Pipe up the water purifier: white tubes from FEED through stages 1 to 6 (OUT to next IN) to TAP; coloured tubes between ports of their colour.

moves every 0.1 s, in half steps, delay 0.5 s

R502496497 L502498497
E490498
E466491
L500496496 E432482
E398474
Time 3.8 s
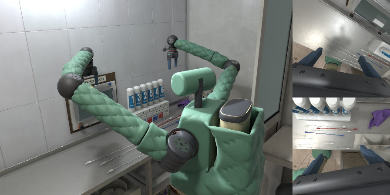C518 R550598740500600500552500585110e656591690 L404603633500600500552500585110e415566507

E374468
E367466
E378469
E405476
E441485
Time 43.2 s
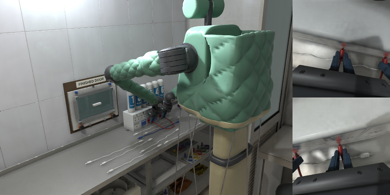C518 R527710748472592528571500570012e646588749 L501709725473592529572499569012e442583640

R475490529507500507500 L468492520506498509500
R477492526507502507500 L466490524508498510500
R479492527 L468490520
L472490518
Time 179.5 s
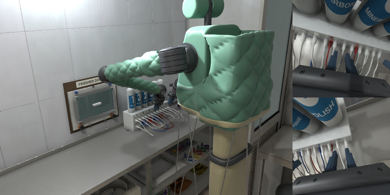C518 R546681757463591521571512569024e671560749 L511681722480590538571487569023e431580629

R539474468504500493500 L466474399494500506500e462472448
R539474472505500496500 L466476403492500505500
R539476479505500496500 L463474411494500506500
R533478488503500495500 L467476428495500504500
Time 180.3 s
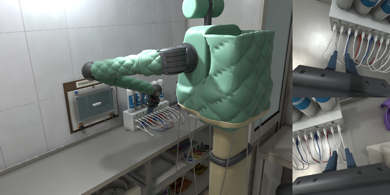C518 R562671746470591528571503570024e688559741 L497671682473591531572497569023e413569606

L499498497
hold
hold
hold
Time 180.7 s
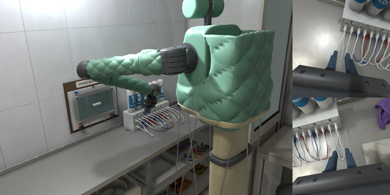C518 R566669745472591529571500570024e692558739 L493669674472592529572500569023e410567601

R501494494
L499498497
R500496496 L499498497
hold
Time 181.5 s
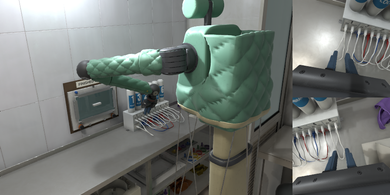C518 R566669745472591529571500570024e692558739 L493669674472592529572500569023e410566600

hold
hold
hold
hold
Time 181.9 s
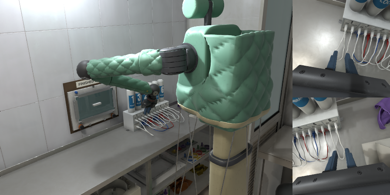C518 R566669745472591529571500570024e692558739 L493669674472592529572500569023e410566600

hold
hold
hold
hold
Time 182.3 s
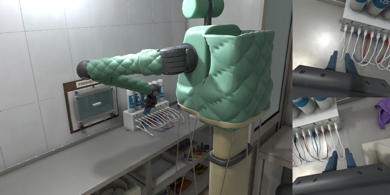C518 R566669745472591529571500570024e692558739 L493669674472592529572500569023e410566600

done
